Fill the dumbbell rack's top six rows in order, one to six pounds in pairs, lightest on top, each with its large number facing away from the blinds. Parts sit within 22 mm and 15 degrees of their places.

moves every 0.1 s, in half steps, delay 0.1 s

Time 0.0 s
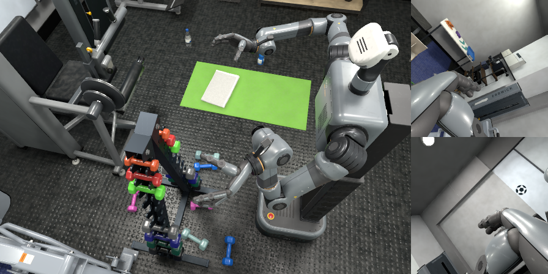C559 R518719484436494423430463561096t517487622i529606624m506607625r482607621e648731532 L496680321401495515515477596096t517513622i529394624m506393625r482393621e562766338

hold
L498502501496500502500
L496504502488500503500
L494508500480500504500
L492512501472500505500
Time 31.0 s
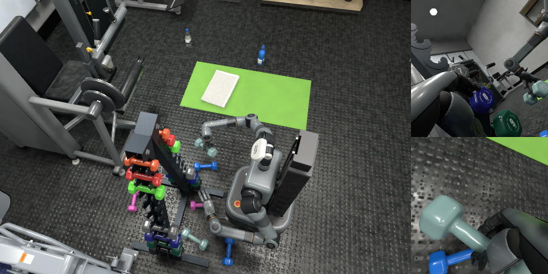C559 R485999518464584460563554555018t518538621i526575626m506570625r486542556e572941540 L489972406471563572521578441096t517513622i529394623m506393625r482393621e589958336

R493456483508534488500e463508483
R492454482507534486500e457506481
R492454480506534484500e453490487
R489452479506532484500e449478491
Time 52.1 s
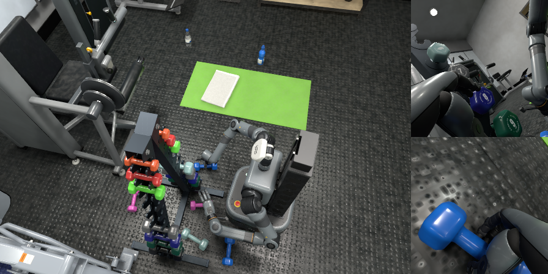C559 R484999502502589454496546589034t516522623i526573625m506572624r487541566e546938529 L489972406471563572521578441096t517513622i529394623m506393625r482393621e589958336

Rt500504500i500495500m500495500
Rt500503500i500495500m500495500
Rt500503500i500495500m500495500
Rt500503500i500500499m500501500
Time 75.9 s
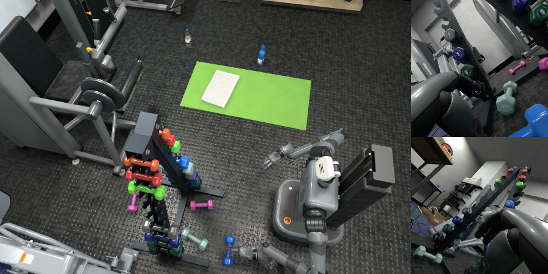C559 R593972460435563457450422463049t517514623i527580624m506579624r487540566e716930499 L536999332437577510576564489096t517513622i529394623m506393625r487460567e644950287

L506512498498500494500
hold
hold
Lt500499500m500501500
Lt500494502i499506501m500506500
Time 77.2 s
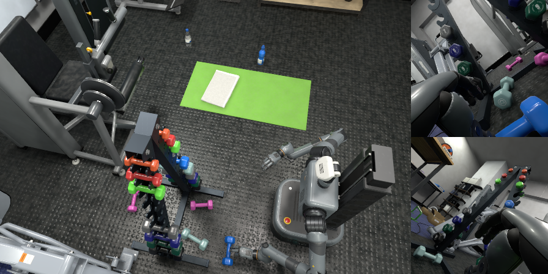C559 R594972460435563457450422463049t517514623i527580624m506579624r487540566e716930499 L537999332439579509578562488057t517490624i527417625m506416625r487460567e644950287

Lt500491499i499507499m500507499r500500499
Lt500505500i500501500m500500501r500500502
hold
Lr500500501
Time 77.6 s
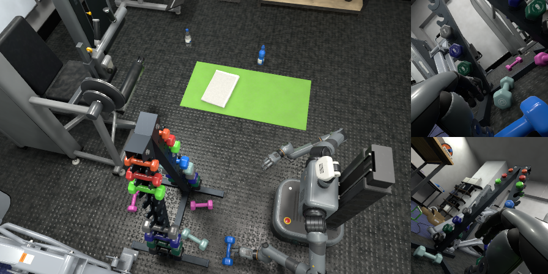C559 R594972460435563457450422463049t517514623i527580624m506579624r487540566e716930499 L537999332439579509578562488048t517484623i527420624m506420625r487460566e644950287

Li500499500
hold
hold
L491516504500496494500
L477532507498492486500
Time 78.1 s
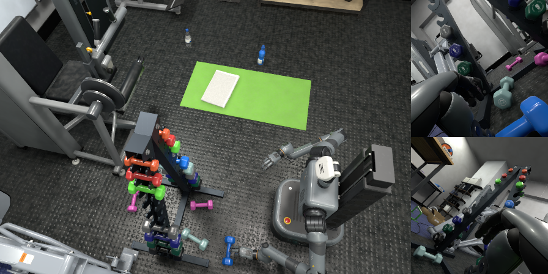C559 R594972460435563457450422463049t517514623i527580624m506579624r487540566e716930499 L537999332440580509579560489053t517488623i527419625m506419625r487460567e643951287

L466544512498490479500
L460552514497488477500
L460556512499488481500
L464556508498492486500
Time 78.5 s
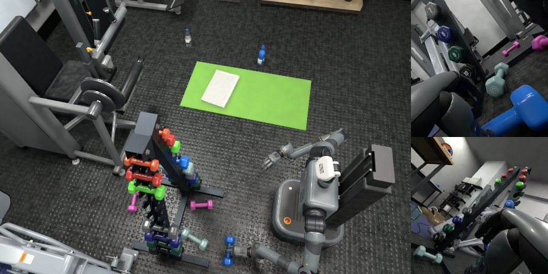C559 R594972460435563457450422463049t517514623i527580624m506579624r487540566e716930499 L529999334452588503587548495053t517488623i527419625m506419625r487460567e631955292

L474550504
L477544503
L483536501
L487528501
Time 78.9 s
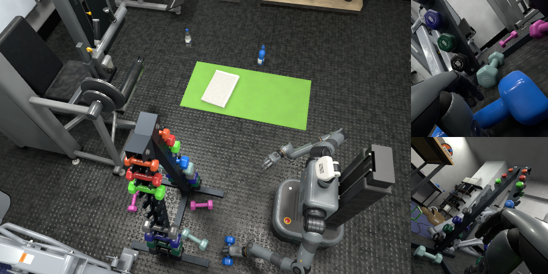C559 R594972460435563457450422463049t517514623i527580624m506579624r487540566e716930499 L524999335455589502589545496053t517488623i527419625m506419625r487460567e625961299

L491516499
L497510499
L499510498500500500500
Lt500499501
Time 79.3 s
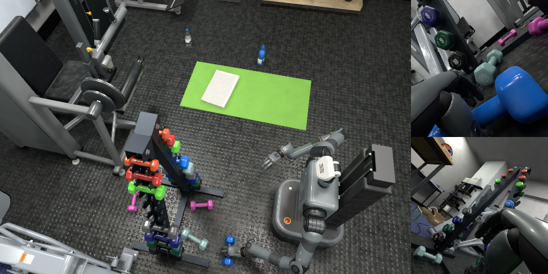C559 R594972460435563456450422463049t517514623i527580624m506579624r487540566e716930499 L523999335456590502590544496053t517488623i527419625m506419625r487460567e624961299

hold
Lt500497501i500503500m500504500
L503502497t500495500i500505500m500506499
L508498492
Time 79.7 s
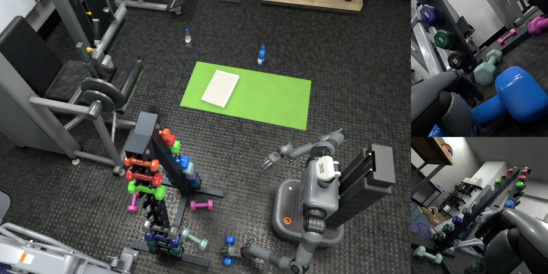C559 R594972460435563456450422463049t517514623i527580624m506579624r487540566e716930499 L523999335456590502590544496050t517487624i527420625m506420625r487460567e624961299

L506496493t499496500i500505500m500506500
Lt500496500i500505500
Li500505500m500505500
Lt500496500i500505500m500505500
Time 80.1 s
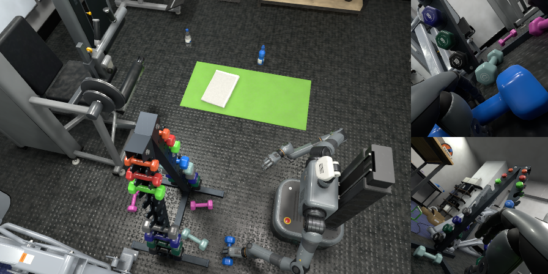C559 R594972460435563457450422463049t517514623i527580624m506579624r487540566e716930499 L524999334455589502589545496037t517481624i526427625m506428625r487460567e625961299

Lt500496500i500505500m500505500
Lt500501500i500505500m500505500
L500498500t500501500i500505500m500505500
Li500505500m500505500
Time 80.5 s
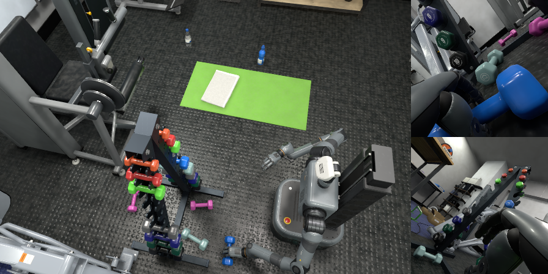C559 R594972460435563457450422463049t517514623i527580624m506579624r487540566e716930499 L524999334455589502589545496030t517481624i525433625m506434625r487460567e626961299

Li500505500m500505500
Li500505500m500505500
Li500505500m500505500
Li500505500m500506500
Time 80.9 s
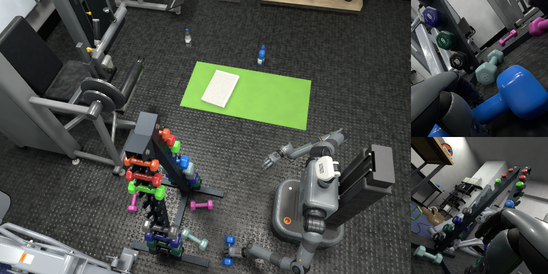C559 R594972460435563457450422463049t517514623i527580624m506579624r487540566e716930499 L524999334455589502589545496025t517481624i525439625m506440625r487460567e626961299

Li500505500m500501500
Li500505500
Li499506500m500499499
Lt500490499i500503499m500506498
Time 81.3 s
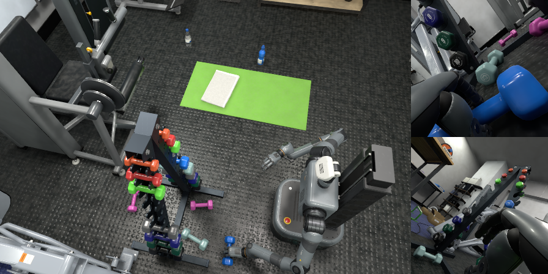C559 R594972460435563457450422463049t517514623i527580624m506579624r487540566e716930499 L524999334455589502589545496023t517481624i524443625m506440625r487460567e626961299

Lt501479496i499508496m500512495r500500497
Lt503469491i499513493m500516493
Lt503469490i499515493m500516492r500500497
Lt503469490i499516493m500517492r500500497
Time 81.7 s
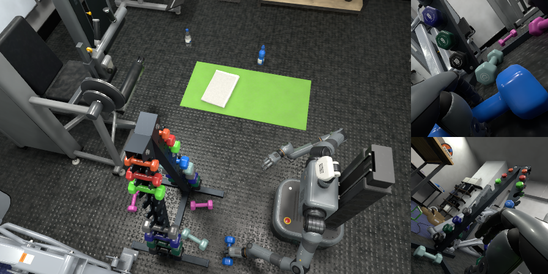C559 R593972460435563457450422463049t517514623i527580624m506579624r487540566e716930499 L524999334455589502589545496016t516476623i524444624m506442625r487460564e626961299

Lm500517492r500500497
Lr500500497
Lt504470490r500500497
Lt503476493i499513495m500514493
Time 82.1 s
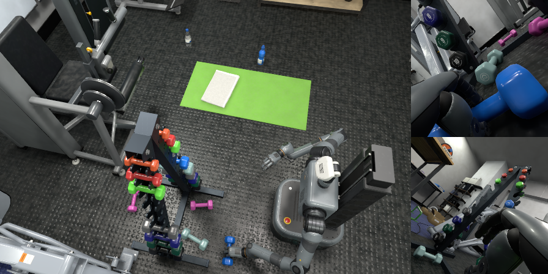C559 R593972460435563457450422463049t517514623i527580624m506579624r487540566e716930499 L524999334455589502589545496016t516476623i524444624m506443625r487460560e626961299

L500492500t501491498i500505498m500505497r500500501
L502490499t500501500i500499500m500499500
L502490499i500499500m500499500
Lt500501500i500499500m500499500
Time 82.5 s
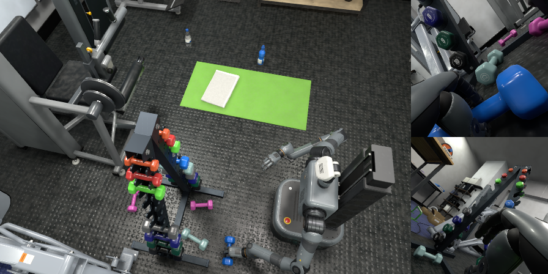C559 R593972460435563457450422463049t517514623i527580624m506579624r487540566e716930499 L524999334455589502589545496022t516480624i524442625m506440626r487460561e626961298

Lt500500499i500499499m500499499
Lt500502499i501494499m500495499r500500501
Lt501505500i501485500m500487499r500500503
Li501485500m500486499r500500504
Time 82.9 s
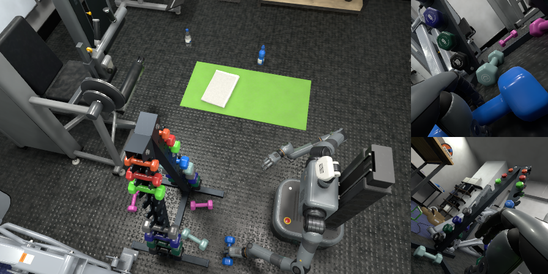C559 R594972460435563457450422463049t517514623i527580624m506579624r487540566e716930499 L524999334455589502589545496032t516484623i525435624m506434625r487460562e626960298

Li501491500m500492499r500500504
Lt500499500i500498500m500498500
Lt500493500i500501500m500502500r500500502
Lt500491500i500504500m500504500
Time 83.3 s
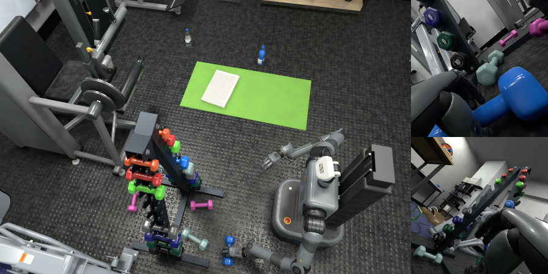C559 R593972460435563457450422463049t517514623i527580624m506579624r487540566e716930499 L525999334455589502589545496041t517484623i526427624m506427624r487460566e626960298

Lm500505500
Lt501500500i500504500m500505500
Lt500501500i500504500m500505500
Lm500505500
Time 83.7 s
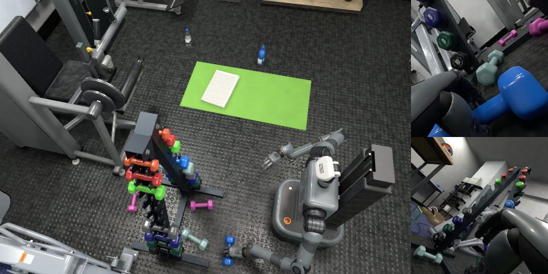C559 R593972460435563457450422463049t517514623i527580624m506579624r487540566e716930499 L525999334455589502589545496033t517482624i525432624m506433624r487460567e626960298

Li500504500m500505500
Li500504500m500505500
Lm500505500
Li500504500m500505500
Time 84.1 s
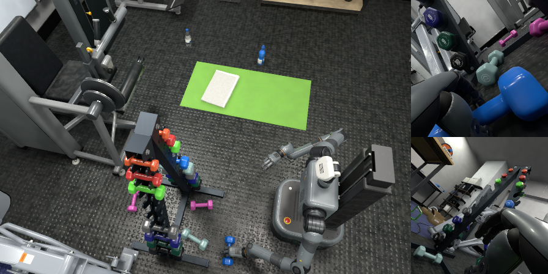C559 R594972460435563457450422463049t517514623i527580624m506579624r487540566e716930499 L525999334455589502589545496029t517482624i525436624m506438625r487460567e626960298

Lm500500499
Li500504501m500499500
Li500504501
Li500505500
Li499507500
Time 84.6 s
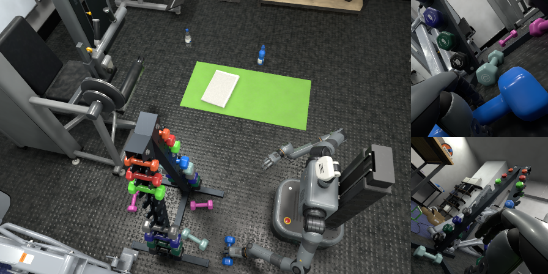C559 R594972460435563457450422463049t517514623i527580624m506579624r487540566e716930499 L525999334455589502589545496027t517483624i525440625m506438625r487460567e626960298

Lt500492499i500504499m500503499
Lt501480496i499509496m500508496r500500498
Lt503470492i499514493m500512494r500500497
Lt503467490i499516492m500514493
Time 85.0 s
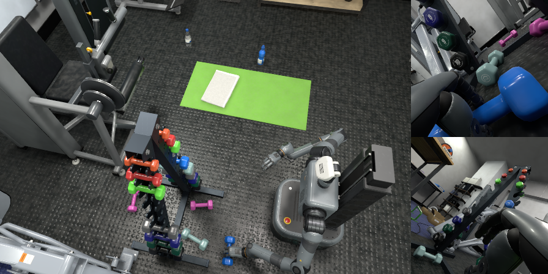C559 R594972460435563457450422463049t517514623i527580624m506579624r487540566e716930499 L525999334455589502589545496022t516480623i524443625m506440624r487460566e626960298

Li499517493m500514494r500500497
Lt504469491r500500497
Lr500500497
Lr500500497
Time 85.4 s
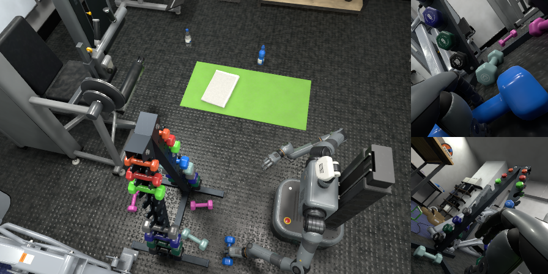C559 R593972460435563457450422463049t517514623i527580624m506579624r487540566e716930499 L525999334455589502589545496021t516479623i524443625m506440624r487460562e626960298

hold
Lr500499497
hold
hold
Lr500499499
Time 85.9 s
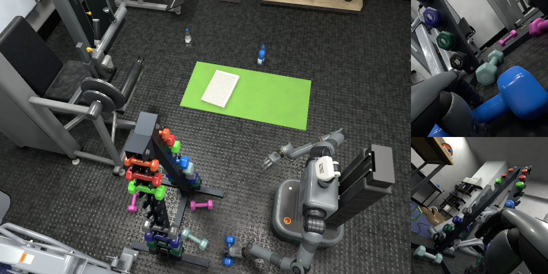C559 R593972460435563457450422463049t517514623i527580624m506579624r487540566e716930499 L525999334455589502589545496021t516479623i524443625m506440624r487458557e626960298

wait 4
L501494497
hold
hold
L499474498
L499452498
L497422499499498509500
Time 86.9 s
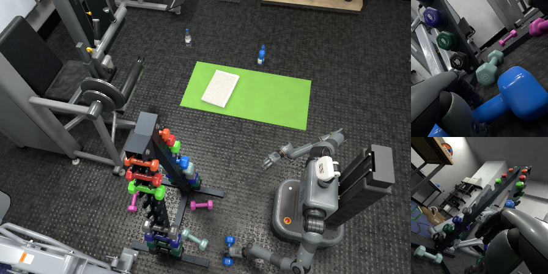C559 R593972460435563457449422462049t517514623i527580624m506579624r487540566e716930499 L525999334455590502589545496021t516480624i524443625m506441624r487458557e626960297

L494398502501500517500
L503372501503500523500
L504368500502500525500e540468466
L502374495502502525500t504464489r500499499e539472473
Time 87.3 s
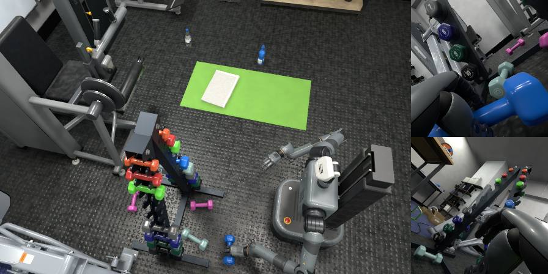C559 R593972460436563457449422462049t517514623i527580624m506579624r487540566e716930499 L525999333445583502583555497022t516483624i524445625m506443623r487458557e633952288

L499388483503504523500e528466473
L490416454501508517500e516450465
L488416429499514509500e509440464
L488426408499516503500e511438465
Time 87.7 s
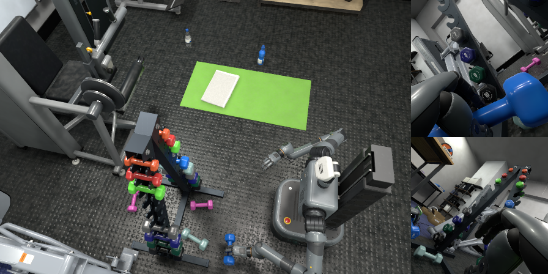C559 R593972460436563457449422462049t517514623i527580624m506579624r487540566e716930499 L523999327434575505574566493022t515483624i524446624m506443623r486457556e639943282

L484428405502516504500e511448474
L486440400501516502500e515464483
L490440398499516503500e508458482
L502434400497516503500e485422469
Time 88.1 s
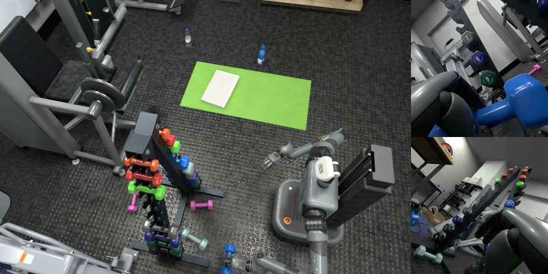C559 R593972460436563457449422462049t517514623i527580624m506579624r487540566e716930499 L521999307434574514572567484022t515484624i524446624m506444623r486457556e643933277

L515426407499518503500e468392466
L533422419499518503500e474370474
L546418424499518503500e476366484
L557420433502520504500e477394497
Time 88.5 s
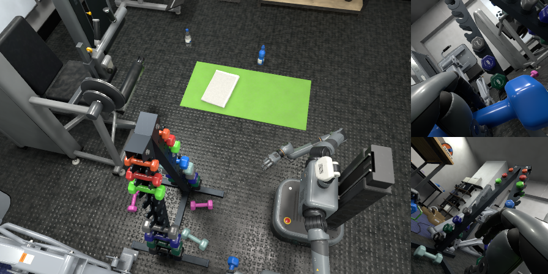C559 R593972460436563457450422462049t517514623i527580624m506579624r487540566e716930499 L525990289435573521568568473022t514484624i524446624m506444623r486457556e637908272

L562422440502520504500e489402505
L566426455502520504500e513448501
L566440470502522504500e577506498
L579446487502522504500e626550501
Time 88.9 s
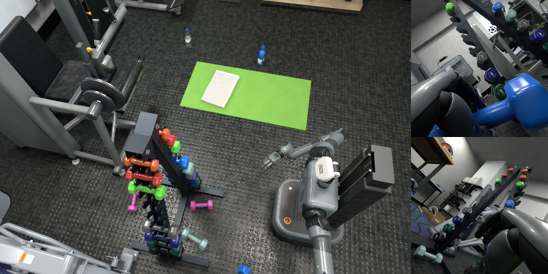C559 R593972460436563457449422462049t517514623i527580624m506579624r487540566e716930499 L538976279438571533561570463022t514484624i524447624m506444623r486457556e643898272

L590442504502522504500e637560517
L594438524500524504500e624556528
L592430533500524504500e608544535
L585440547503524503500e585544538
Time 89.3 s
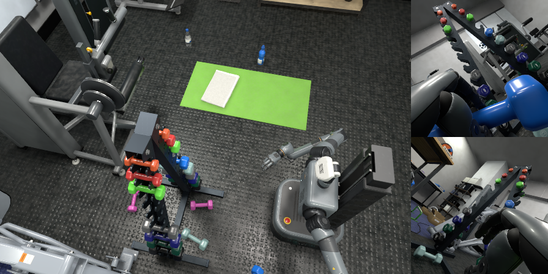C559 R593972460435563457450422462049t517514623i527580624m506579624r487540566e716930499 L554969281442570541554571454022t514484624i524447624m506444623r486457556e664908275

L577450561503524503500e571542540
L565470577503522503500e556546540
L553478586503520503500e545548540
L539484594503520503500e534552540
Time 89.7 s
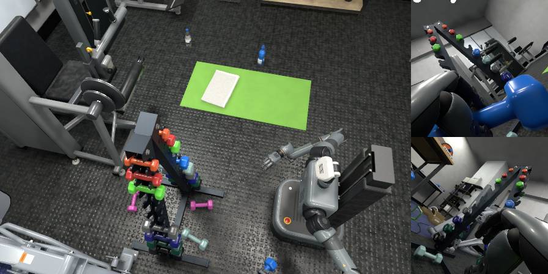C559 R593972460435563457450422462049t517514623i527580624m506579624r487540566e716930499 L571962294449569551544572447022t514484624i524447624m506444623r486457556e680918284

L531490600505520502500e526558541
L524494600505518502500e518562544
L519498603505514502500e512566549
L508500603503512501500e505558543
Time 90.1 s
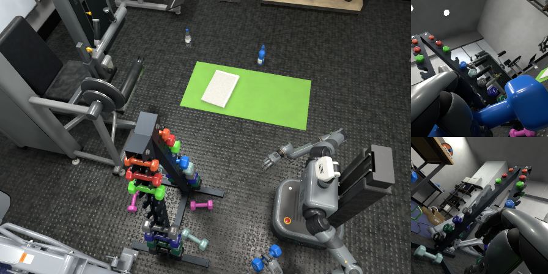C559 R593972460435563457449422462049t517514623i527580624m506579624r487540566e716930499 L578963318456566561533575443022t514484624i524447624m506444623r486457556e687935296

L497502603504510500500e498540527
L490504602504506500500e493524514
L486506601504504498500
L483506600504504498500
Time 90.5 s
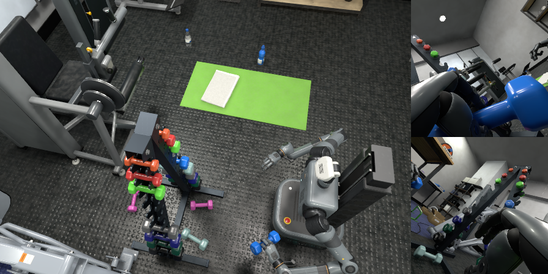C559 R593972460435563457449422462049t517514623i527580624m506579624r487540566e716930499 L577967340460565565530576442022t514484624i524447624m506444623r486457556e685943301

L482506598
L483504594504502498500
L486502582504502498500
L490498565
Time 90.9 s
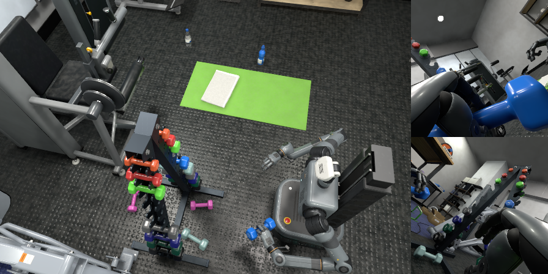C559 R593972460435563457450422462049t517514623i527580624m506579624r487540566e716930499 L573971361462563567529577444022t514484624i524447624m506444623r486457556e680950302

L492494544
L497490523
hold
L504486498500502500500
